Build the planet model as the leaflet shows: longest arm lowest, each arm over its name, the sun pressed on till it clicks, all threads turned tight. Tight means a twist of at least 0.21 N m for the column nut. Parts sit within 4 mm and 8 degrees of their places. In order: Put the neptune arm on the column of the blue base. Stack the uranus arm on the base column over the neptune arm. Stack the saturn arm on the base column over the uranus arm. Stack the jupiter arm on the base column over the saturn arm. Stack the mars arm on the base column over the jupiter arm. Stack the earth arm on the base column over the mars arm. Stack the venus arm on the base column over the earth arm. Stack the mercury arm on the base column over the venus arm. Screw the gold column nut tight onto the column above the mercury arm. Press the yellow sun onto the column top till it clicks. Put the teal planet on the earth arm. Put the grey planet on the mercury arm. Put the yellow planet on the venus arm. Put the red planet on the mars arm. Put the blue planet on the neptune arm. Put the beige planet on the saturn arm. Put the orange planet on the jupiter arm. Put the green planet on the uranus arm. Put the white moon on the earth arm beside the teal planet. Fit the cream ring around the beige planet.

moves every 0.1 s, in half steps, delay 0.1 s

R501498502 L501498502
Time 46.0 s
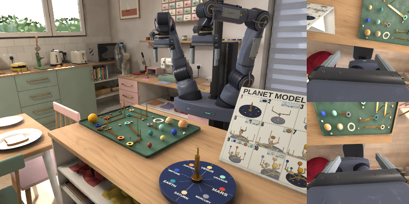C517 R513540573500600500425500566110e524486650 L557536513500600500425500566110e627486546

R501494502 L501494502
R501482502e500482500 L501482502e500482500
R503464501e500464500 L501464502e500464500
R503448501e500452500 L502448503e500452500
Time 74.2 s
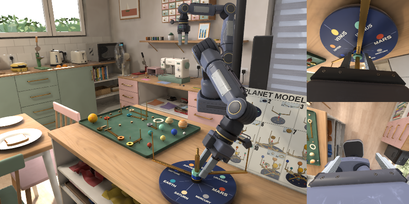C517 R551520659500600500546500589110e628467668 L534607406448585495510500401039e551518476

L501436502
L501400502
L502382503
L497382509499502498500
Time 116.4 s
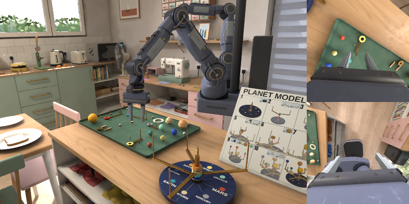C517 R550520659500600500546500589110e628467668 L475593489497600491406501535044e524485531

L426518612504518499500
L429518613504518499500
L429518610504518499500
L429518610504518499500
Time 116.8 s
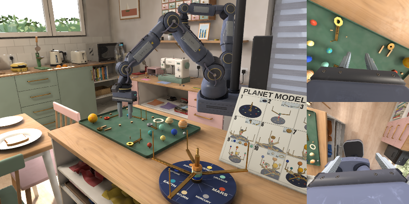C517 R550520659500600500546500589110e628467668 L459598512497600494412500547044e516490540

L429518610503518498500
L429516610503518498500
L427518611503518498500
L428518608504516499500
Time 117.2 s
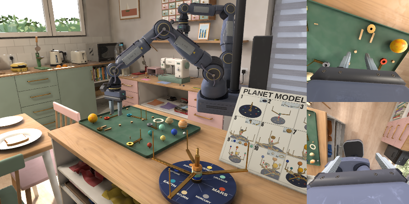C517 R551520659500600500546500589110e628467668 L444602535499600497418501558044e507500549

L431518606504516499500
L443514591504514499500
L458510567502512499500
L477502534
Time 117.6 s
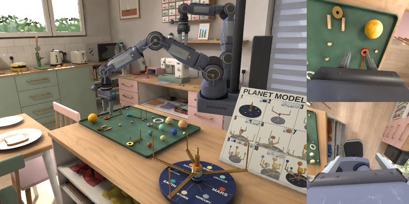C517 R550520659500600500546500589110e628467668 L430605555500600500425500566044e501513557

L493500512
hold
hold
hold
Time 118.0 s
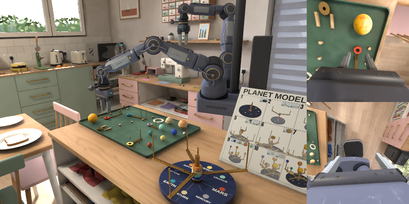C517 R551520659500600500546500589110e628467668 L428606558500600500426500567044e500515558

hold
hold
L503496498
hold
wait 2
